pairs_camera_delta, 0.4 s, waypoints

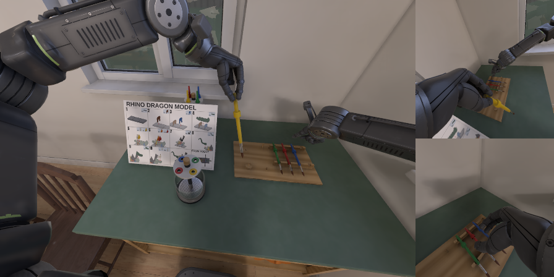R 365 -11 589, -29 29 91, 94 -7 32, 26, tips 12 20 105, 20 59 106, 5 59 106, -8 34 55, -18 33 50. L 65 -103 353, 28 86 42, -79 46 -40, 2, tips 13 -30 104, 20 -43 105, 6 -46 106, -8 -34 52, -18 -34 47. Base. Camera 1396, 0 -72 -69

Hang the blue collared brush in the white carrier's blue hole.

R: position x=+59 y=+32 z=+72 rotation rx=-11.4 ry=+11.8 rz=+9.4 grip=+1 thumb thumb_x=+0 thumb_y=+0 thumb_z=+0 index index_x=+0 index_y=+0 index_z=+0 middle middle_x=+0 middle_y=+1 middle_z=+0 ring ring_x=+0 ring_y=+0 ring_z=-1 little little_x=+0 little_y=+0 little_z=+0 | L: position x=-85 y=+12 z=-42 rotation rx=+13.7 ry=-4.3 rz=+11.9 grip=-2 thumb thumb_x=+1 thumb_y=-4 thumb_z=-1 index index_x=+0 index_y=+1 index_z=-1 middle middle_x=-1 middle_y=+4 middle_z=-2 ring ring_x=+0 ring_y=+0 ring_z=+0 little little_x=+0 little_y=+0 little_z=+0 | base forward=+0 left=+0 turn_left=+0.0
